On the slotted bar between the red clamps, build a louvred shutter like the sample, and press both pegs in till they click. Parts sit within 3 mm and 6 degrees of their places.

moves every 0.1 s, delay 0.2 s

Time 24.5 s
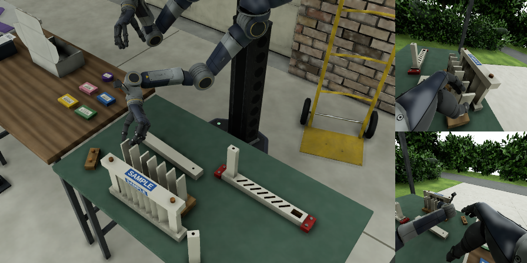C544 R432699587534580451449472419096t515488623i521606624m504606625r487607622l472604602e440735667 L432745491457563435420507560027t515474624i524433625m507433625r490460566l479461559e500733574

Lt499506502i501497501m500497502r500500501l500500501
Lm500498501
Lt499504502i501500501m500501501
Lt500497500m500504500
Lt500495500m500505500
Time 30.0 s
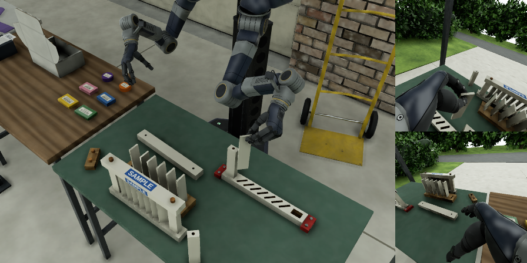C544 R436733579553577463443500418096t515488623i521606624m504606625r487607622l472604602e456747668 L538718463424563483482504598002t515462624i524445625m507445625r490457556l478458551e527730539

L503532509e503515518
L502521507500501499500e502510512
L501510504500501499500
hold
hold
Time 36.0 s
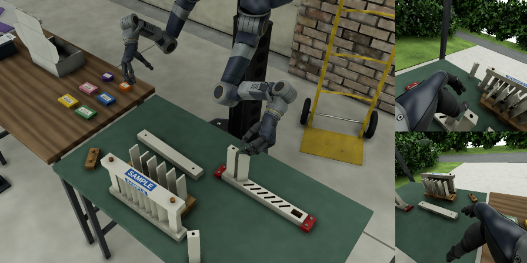C544 R436733579553577463443500418096t515488623i521606624m504606625r487607622l472604602e456747668 L532731467424563482480504598022t515471624i524435626m507435625r490460566l478461559e524740552

L448497509499489499500
L448497511499489499500
L448497514499488500500
L448496518499487500500
L448497520500486500500
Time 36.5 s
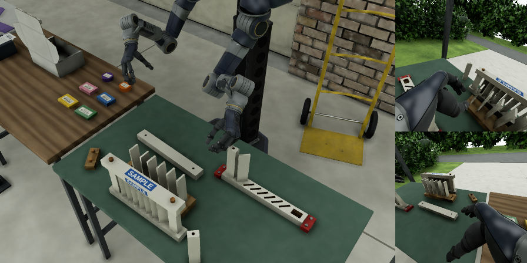C544 R436733580553577463443500418096t515488623i521606624m504606625r487607622l472604602e456747668 L504730470430563467462505592022t515471624i524435626m507435625r490460566l478461559e514744573

L449498521500486500500
L450500521499486500500
L450503519499486499500
L450507518500487499500
L450510516500487500500
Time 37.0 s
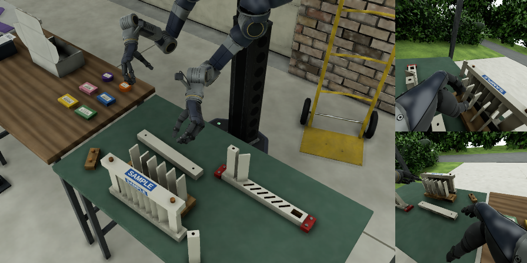C544 R436733580553577463443500418096t515488623i521606624m504606625r487607622l472604602e456747668 L476729479440563450440506580022t515471624i524435626m507435625r490460566l478461559e506740592

L454513514499488500500
L460514511499489500500
L469513508499491500500
L477509506499494500500
L487506503500497500500
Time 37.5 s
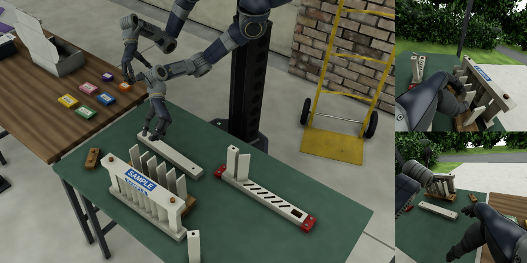C544 R436733580553576463443500418096t515488623i521606624m504606625r487607622l472604602e456747668 L450735487454563437423508564022t515471624i524435626m507435625r490460566l478461559e498733596

hold
hold
hold
hold
hold
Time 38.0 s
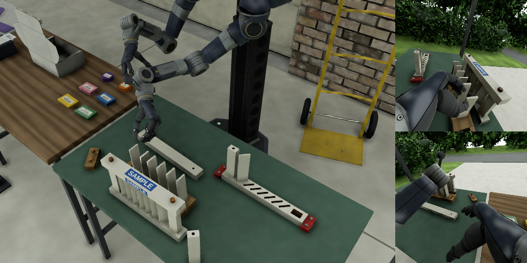C544 R436733580553576463443500418096t515488623i521606624m504606625r487607622l472604602e456747668 L443738488458562434420508559022t515471624i524435626m507435625r490460566l478461559e495730593

hold
hold
L502500500
hold
L501500500
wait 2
L499505497t500501500i500499500m500499500
L496510493501500501500
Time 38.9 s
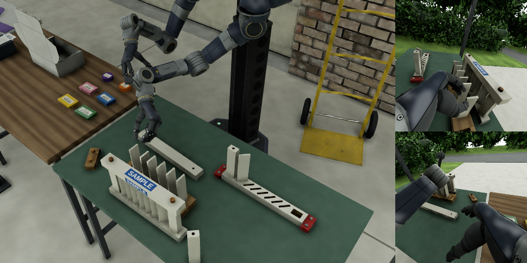C544 R436733580553576463443500418096t515488623i521606624m504606625r487607622l472604602e456747668 L443738488458562434420508559022t515471624i524435626m507435625r490460566l478461559e495730593

L495512491
L495511492t500501500
L497510493500501500500
L497507494
L499504497
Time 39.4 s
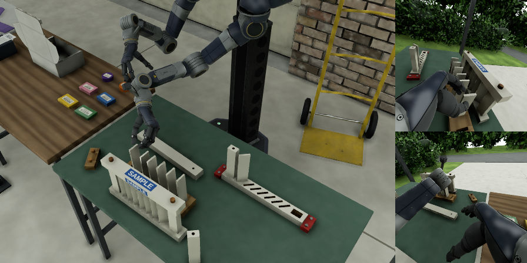C544 R436733580553576463443500418096t515488623i521606624m504606625r487607622l472604602e456747668 L441743485457563435420507559023t515472624i524434626m507434625r490460566l478461559e494729590

hold
hold
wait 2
Lt500495500i500505500m500505500
hold
Lt500495500i500506500m500505500
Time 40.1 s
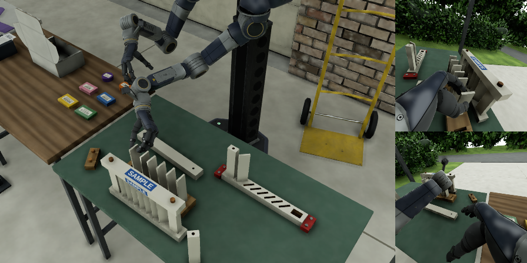C544 R436733580553576463443500418096t515488623i521606624m504606625r487607622l472604602e456747668 L440745483457563435420507560024t515473624i524434626m507434625r490460566l478461559e494729588

Lt500495500i500506500m500506500
Lt500496500i500506500m500506500
Lt500496500i500506500m500506500
Lt500495500i500506500m500506500
Lt500499500m499501500
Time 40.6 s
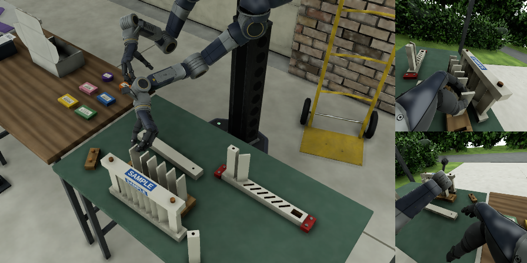C544 R436733580553576463443500418096t515488623i521606624m504606625r487607622l472604602e456747668 L440746483457563435420507560008t515466624i524442626m507442626r490460566l478461559e494729588

Lt500494498i499503498m499503498
Lt501488495i499504497m499505496r500500497l501500498
Lt501484494i498505497m500507496
Lm500506497r500500497l501499497
L501498500i498507497m499507497r500500497
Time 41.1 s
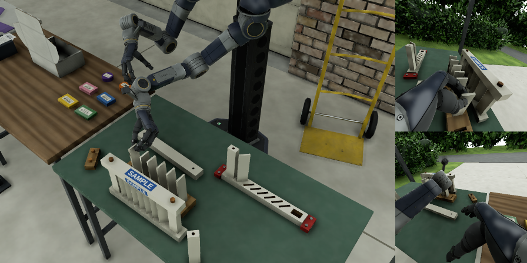C544 R436733580553576463443500418096t515488623i521606624m504606625r487607622l472604602e456747668 L440746483457563435420507560003t515464624i524446625m506446625r490460565l478461559e494729588

L501490500l501500498
L501481500i499507498m499507497r500500497l500500498e493491502
L502474501
L505469502501500500500r500499497l500500498
L515467503503501500500
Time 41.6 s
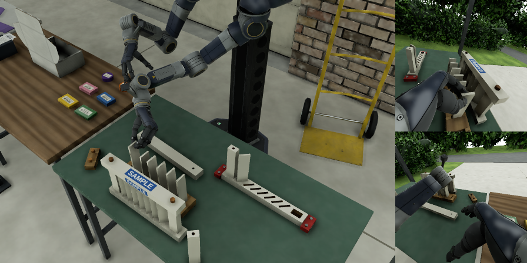C544 R436733580553576463443500418096t515488623i521606624m504606625r487607622l472604602e456747668 L440740483457563435420507560002t515463624i523446625m506446625r490460560l479460555e493728589

L525466504504503499500r500499498l500499498
L534466505505504499500
L541466504506505499500r500499498l500499498e494491510
L545467502506506499500e492487506
L547470499506506498500
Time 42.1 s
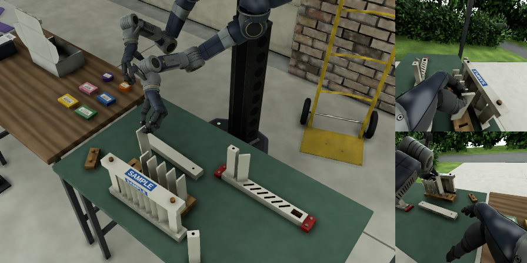C544 R436733580553576463443500418096t515488623i521606624m504606625r487607622l472604602e456747668 L451723485454568442423503564002t515463624i523446626m506446625r490459557l478459552e491724593

L549475494506507499500r499498499l500499499
L551481489506508500500
L552488484505509500500
L552494479504510500500
L550501474503511501500
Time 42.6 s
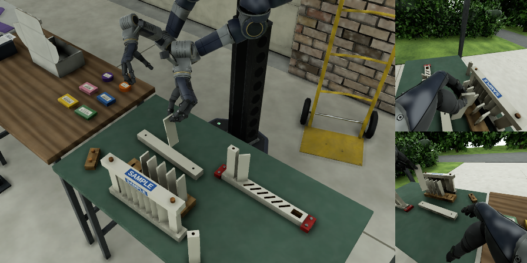C544 R436733580553576463443500418096t515488623i521606624m504606625r487607622l472604602e456747668 L477709483448574457433496574002t515463624i523446626m506446625r490457556l478458551e486717591

L548508471502511501500e502488454
L545514469501510502500
L542518469501510502500
L541521470500510502500
L542522471499511503500
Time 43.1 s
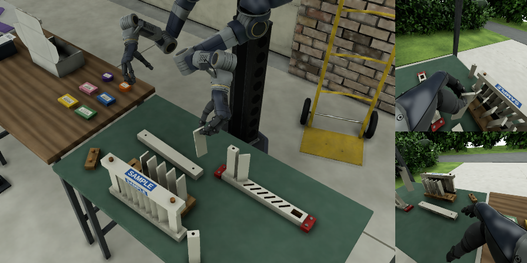C544 R436733580553576463443500418096t515488623i521606624m504606625r487607622l472604602e456747668 L502713468439574471448491585002t515463624i523446626m506446625r490457556l478458551e486710568

L544523476498511504500
L546524482497511504500e533503460
L547525492495512503500e534506467
L547525501493512503500
L542522512491511504500
